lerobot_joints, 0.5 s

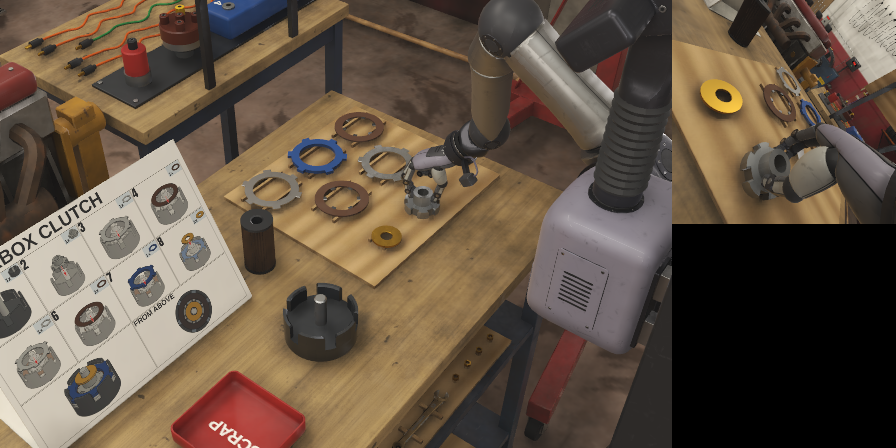R joints 134 -9 -20 128 -45 43 34, 448 -199 882, 4 1 -100, 98 22 4, 28, tips 13 19 104, 20 60 105, 4 59 105, -9 34 50. Torso joints 773. Base. Camera -187 890 1938, 45 -59 -67, -79 -61 0
{"j1.pos": 134.3, "j2.pos": -8.8, "j3.pos": -20.1, "j4.pos": 127.9, "j5.pos": -45.4, "j6.pos": 42.6, "j7.pos": 34.2, "grip.pos": 35, "thumb_x.pos": 12.5, "thumb_y.pos": 19.0, "thumb_z.pos": 104.2, "index_x.pos": 19.6, "index_y.pos": 59.8, "index_z.pos": 105.3, "middle_x.pos": 4.4, "middle_y.pos": 59.0, "middle_z.pos": 104.9, "ring_x.pos": -8.6, "ring_y.pos": 34.0, "ring_z.pos": 50.5, "t1.pos": 773.0, "forward.pos": 0.0, "left.pos": 0.0, "turn_left.pos": 0.0}

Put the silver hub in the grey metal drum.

{"j1.pos": 140.3, "j2.pos": -10.7, "j3.pos": -16.7, "j4.pos": 130.8, "j5.pos": -46.1, "j6.pos": 39.3, "j7.pos": 35.8, "grip.pos": 16, "thumb_x.pos": 14.9, "thumb_y.pos": 46.3, "thumb_z.pos": 94.3, "index_x.pos": 18.0, "index_y.pos": 44.6, "index_z.pos": 101.2, "middle_x.pos": 4.3, "middle_y.pos": 45.2, "middle_z.pos": 99.8, "ring_x.pos": -8.6, "ring_y.pos": 35.0, "ring_z.pos": 47.4, "t1.pos": 773.0, "forward.pos": -0.2, "left.pos": -0.1, "turn_left.pos": 0.0}
